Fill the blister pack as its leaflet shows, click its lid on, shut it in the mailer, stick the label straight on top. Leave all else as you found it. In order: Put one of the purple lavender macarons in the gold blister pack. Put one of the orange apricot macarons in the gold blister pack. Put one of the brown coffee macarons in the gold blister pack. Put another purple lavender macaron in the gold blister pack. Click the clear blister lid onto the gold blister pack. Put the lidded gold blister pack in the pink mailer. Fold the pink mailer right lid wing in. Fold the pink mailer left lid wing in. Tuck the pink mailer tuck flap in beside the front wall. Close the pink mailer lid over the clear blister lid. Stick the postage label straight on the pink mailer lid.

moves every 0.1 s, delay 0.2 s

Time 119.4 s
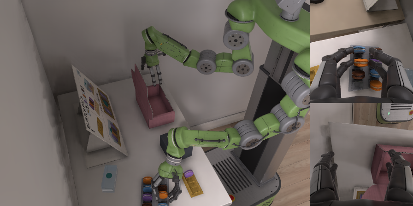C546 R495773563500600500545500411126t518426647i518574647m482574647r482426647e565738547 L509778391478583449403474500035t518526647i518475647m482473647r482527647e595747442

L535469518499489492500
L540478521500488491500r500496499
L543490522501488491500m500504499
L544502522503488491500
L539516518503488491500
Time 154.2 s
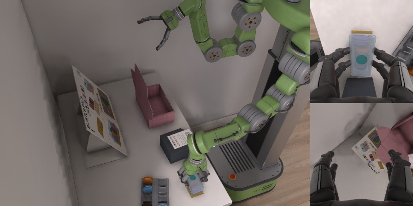C546 R494704556420558484557566452126t518426647i518574647m482574647r482426647e574738572 L540786413500600500406500466047t518532646i518469646m482469646r482532646e601739457

hold
hold
L501501500i500522494r500476493
L501504501t500484496i500523494m500523493r500475493
L500505501
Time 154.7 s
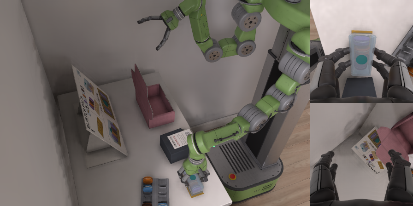C546 R494704556420558484557566452126t518426647i518574647m482574647r482426647e574738572 L540786413500600500406500466047t518532646i518469646m482469646r482532646e602739457

L500505501
L501506501
L501507501
L501508501
L501509501
hold
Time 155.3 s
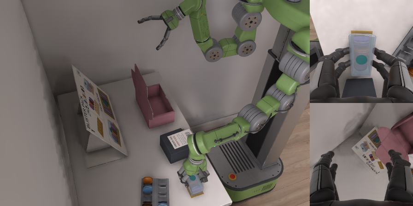C546 R494704556420558484557566452126t518426647i518574647m482574647r482426647e574738572 L539787413499600500406499466047t518532646i518469646m482469646r482532646e601740457

hold
L501509501
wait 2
L501489501500499500500
L501470504
L499459513
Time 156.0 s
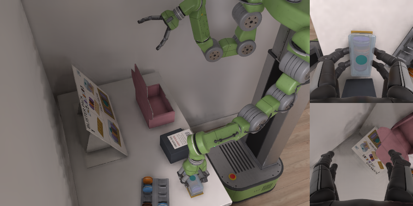C546 R494704556420558484557566452126t518426647i518574647m482574647r482426647e574738572 L539787413500600500406499466047t518532646i518469646m482468646r482531646e601740457

L501462523500501500500
L501476520
L501489509
hold
hold
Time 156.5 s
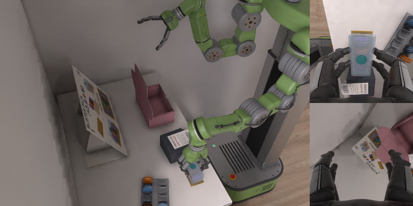C546 R494704556420558484557566452126t518426647i518574647m482574647r482426647e574738572 L539773420499600499406499466047t518532646i518469646m482469646r482532646e602733460

hold
hold
hold
hold
Re500500499 Le498501499
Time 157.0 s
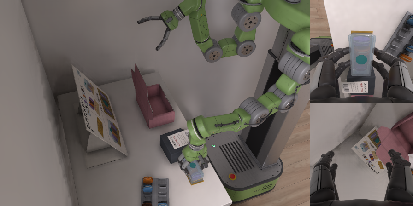C546 R494704556420558484557566452126t518426647i518574647m482574647r482426647e574738572 L539773420500600500406500466047t518532646i518469646m482469646r482532646e602732460

R501497500 L501497500
R501491500e500491500 L501490500e499491500
R501481501e500482500 L501481501e499481500
R502474501e500475500 L501474501e499474500
R502471501e499473500 L501471501e499473500
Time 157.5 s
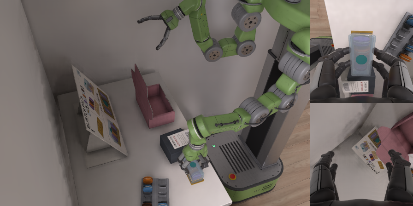C546 R494702556420558484557566452126t518426647i518574647m482574647r482426647e574737572 L539771420500600500406500466047t518532646i518469646m482468646r482532646e602731460

R501471501e498472499 L501470501e498472499
R501473501e498474500 L501472501e498474499
R501477501e500478500 L501477501e499477500
R501485500e501485500 L501485500e499483500
hold
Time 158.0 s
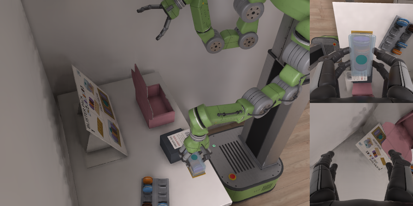C546 R494688556420558484557566452126t518426647i518574647m482574647r482426647e573723572 L539757420500600500406500466047t518532646i518469646m482469646r482532646e601717460

hold
R501499501
hold
hold
L500500519500497505500
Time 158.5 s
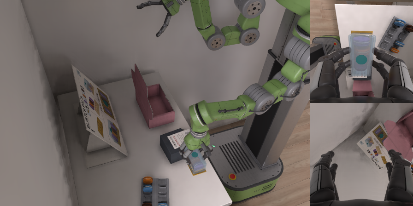C546 R494685556420558484557566452126t518426647i518574647m482574647r482426647e574719572 L539754420500600500406500466047t518532646i518469646m482469646r482532646e602713460

L498502537500495510500e520518522
L496501549500494512500
L492498553500494512500
L489497553500495510500
L488496553500496508500
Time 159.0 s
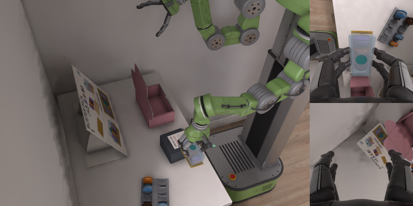C546 R494685556420558484557566452126t518426647i518574647m482574647r482426647e574719572 L537754432489599499409489461047t518532646i518469646m482469646r482532646e608719467

L487495552501497507500
L487494552501497506500
L488493552501498504500
L489492553501499503500
L488492552
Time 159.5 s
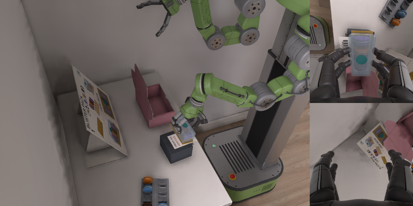C546 R494685556420558484557566452126t518426647i518574647m482574647r482426647e574719572 L530752459474597497414476454047t518532646i518469646m482469646r482532646e612728478

L487493552
L487494551501501499500
L487495551501502497500
L486498551500503494500
L483502551500504493500
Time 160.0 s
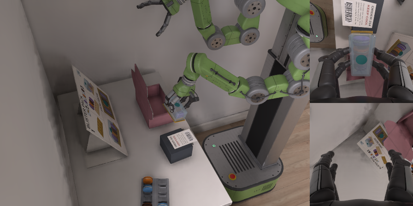C546 R494685556420558484557566452126t518426647i518574647m482574647r482426647e574719572 L523749486472596497415474454047t518532646i518469646m482469646r482532646e608727487

L479508548501505491500
L476514544501505489500
L474519535501505489500
L474522528501505491500
L477521518501505493500
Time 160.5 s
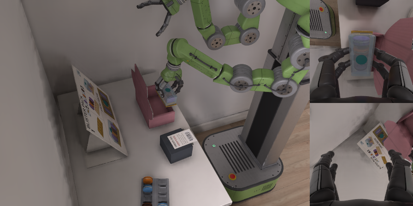C546 R494685556420558484557566452126t518426647i518574647m482574647r482426647e574719572 L513752511488599498409488460047t518532646i518469646m482469646r482532646e591718497

L482516511501503496500
L490509505501502498500
L497504501
hold
hold
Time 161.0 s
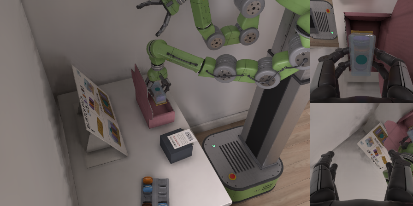C546 R494685556420558484557566452126t518426647i518574647m482574647r482426647e574719572 L503762521501600499406501466047t518532646i518469646m482469646r482532646e577711503

hold
hold
hold
L501499499
L501499498
hold
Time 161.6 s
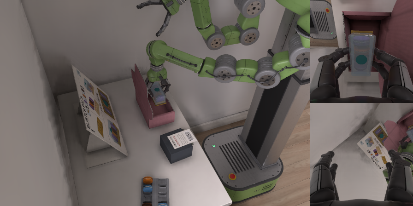C546 R494685556420558484557566452126t518426647i518574647m482574647r482426647e574719572 L502762521500600500406500466047t518532646i518469646m482469646r482532646e577711503

hold
hold
L500505499
L499511499
L498518499
L497521499
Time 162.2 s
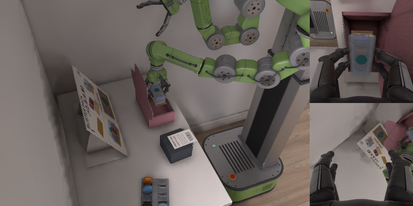C546 R494685556420558484557566452126t518426647i518574647m482574647r482426647e574719572 L502763521500600500406500466047t518532646i518469646m482469646r482532646e576712503

L498526499
L498528499
L500526499t500484496i500524493
L501522499
L501516500
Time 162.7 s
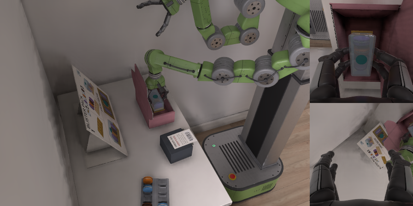C546 R494685556420558484557566452126t518426647i518574647m482574647r482426647e574719572 L500776521501600500406501466047t518532646i518469646m482469646r482532646e575715503

L501513500
L502510500
L502508499t500488498i500519496m500518496r500482496
L502504499t500496499i500506499m500506499r500494499
Lt500501500i500499500m500499500r500501500
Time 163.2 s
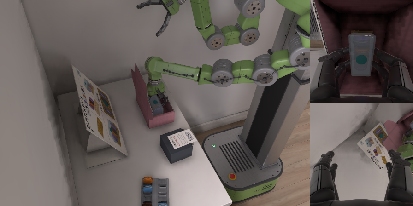C546 R494685556420558484557566452126t518426647i518574647m482574647r482426647e574719572 L500785521501600500406500466047t518532646i518469646m482469646r482532646e575718503

Lt500501500i500499500m500499500r500501500
Lt500501500i500498500m500498500r500501500
Lt500502500i500498500m500498500r500502500
L501499499t500503500i500498500m500498500r500502500
Lt500502500r500502500
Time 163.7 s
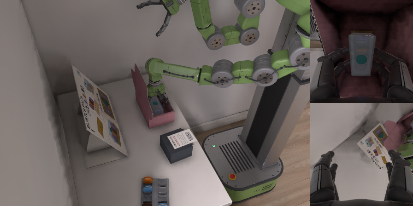C546 R494685556420558484557566452126t518426647i518574647m482574647r482426647e574719572 L500786521500600500406500466052t518534646i518466646m482466646r482534646e575718503

Li500498500
Lm500499500
Lr500501500
Lm500499500
hold
R501500499501499499500t500503500i500497500m500497500r500503500 L502496500
R495504498503495495500t500508500i500492500m500492500r500508500 L502480500
R489509498506491490500t500512500i500488500m500488500r500512500 L502462500t500497500i500503500m500502500r500497500
R482516497507489487500t500511500i500489500m500489500r500511500 L504450501501500501500t500492500i500508500m500508500r500492500
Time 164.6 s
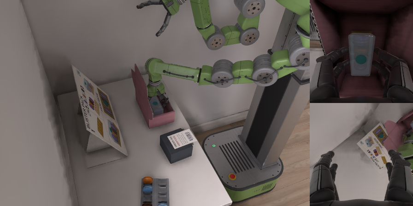C546 R494685556420558484558566452126t518427647i518573647m482573647r482427647e574719572 L500786520500600500406500466056t518536646i518464646m482464646r482536646e575718503

R478521496507488487500t500508500i500489500m500489500r500511500 L507447502501500501500t500488500i500512500m500512500r500488500
R476526496506487487500t500506500i500489500m500489500r500511500 L512445504502500502500t500488500i500512500m500511500r500488500
R477528496506486488500t500505500i500489500m500489500r500511500 L515445505503500502500t500490500i500511500m500511500r500489500
R478530497506486488500t500505500i500489500m500489500r500511500 L516445503504501503500t500495498i500508498m500507498r500492498
R480531497506487488500t500507500i500489500m500489500r500511500 L515445499504501503500t500499500i500501500m500500501r500499500
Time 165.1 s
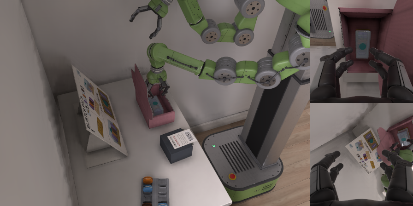C546 R484695555439576478578556472098t518442647i518556647m482556647r482444647e567710574 L502762522497600502406498466035t518525647i518474646m482474646r482526646e578714503

R483532496506487488500t500508500i500489500m500489500r500511500 L512445493504501503500i500501500m500500501r500500501
R485532496505487488500t500509500i500489500m500489500r500511500 L509445486505501504500t500492498i500511497m500511497r500489497
R487533496505487487500t500509500i500488500m500488500r500512500 L503449477506501505500t500499500i500501500m500502500r500499500
R490535496505487487500t500509500i500488500m500488500r500512500 L498455468507501505500t500496499i500505499m500506498r500494498
R493537495505487487500t500508500i500488500m500488500r500512500 L492465459507501505500t500503502i500496502m500496502r500504502
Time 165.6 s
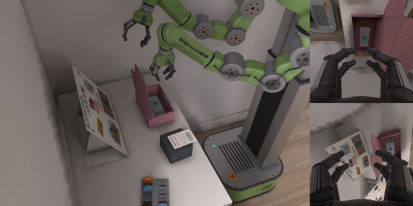C546 R474711553464590475593537498072t518453647i518540647m482540647r482460647e557704574 L508734520489599509406493467022t518520646i518481646m482480646r482519646e583705499

R495539494504487487500t500511500i500487500m500487500r500513500 L487474452507501505500
R497540493504488488500t500512500i500494500m500494500r500506500 L484485449506501505500
R499541492504488488500t500513500i500494500m500494500r500506500 L482492448505501504500
R501537493503490490500t500513499i500496499m500496499r500504499 L482502448504500503500
R502528494502492493500t500507498i500487496m500487496r500513496 L484510451503500501500i500499500
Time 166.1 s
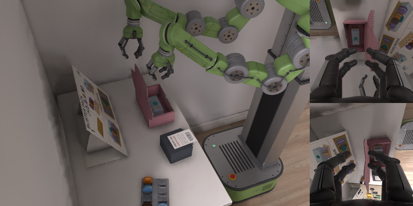C546 R471731551493597477597513523039t518468647i518523647m482523647r482477647e547699573 L502718500481596521406488467021t518519647i518482646m482481646r482518646e581698486

R503517496501496496500t500502500i500498500m500498500r500502500 L492526465501499496500
R502506498t500503499i500497499m500497499r500503499 L501539483498499492500
R502500500500500500500t500512496i500488495m500488495r500512495 L504547498496499492500
Rt500501501i500503501m500503501r500497501 L503546504496499493500
Rt500499502 L501539504497498495500
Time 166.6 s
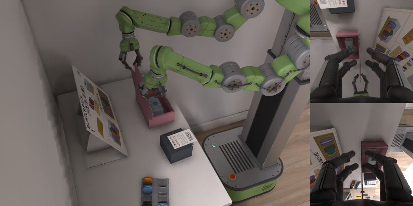C546 R471745548507598481594500534022t518479646i518516646m482516646r482484646e542698571 L496728480485596525406494467022t518519647i518481646m482481647r482518647e576699476

L500529501498499497500
L500517499
L501507499499500500500
L502501500
hold
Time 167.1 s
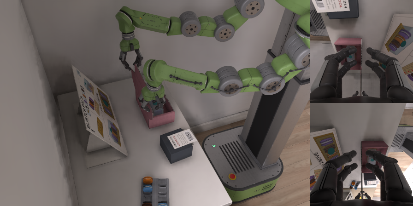C546 R471745548507598480594500534021t518481647i518518647m482518647r482481647e542698571 L496746481493598520406500466022t518519647i518481646m482481647r482518647e575706477

Le501484499
hold
hold
hold
R503498500
R504498500
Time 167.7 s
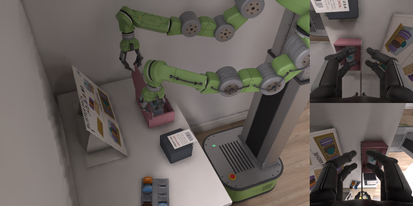C546 R471744548507598480594500534022t518481647i518519647m482519647r482481647e542698571 L496746481492598520406499465022t518519647i518481646m482481647r482518647e575707478

hold
hold
hold
R502509497 L501510501
R503519496 L501520503500500499500
R503524495 L501524504
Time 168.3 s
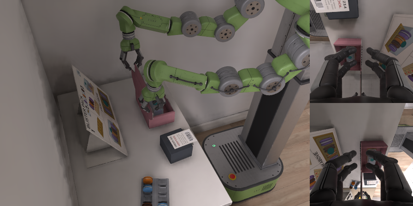C546 R472744548507598480594500534022t518481647i518519647m482519647r482481647e543698571 L496746481492598520406499465022t518519647i518481646m482481647r482518647e575707478

R503521496t500504500i500497500m500497500r500503500 L500520504t500497500i500502500m500503500r500497500
R503516497t500506500i500495500m500495500r500505500 L500516503t500494500i500505500m500505500r500495500
R503512497t500506500i500495500m500495500r500505500 L501513502
R502507498t500506500i500495500m500495500r500505500 Lt500494500i500505500m500505500r500495500
Rt500506500i500495500m500495500r500505500 L502502500i500505500m500505500r500496500
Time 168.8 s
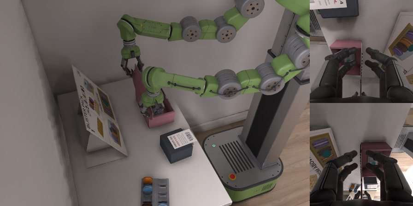C546 R472754546507598481594500534017t518485647i518517647m482517647r482483647e544705570 L495757483494598520406501466018t518517647i518482646m482483647r482516647e575712479

R502499499t500506500i500495500m500495500r500505500 Lt500497499i500503499m500503499r500497499
Rt500506500i500494500m500494500r500506500 Lt500491496i500512495m500513495r500487495
Ri500494500m500494500r500506500 Lt500498499i500502499m500503499r500498499
Rt500501500i500499500m500494500r500506500 Lt500494498i500508497m500508497r500492497
Rt500512494i500484492m500485492r500514493 Lt500493497i500510496m500510495r500490495
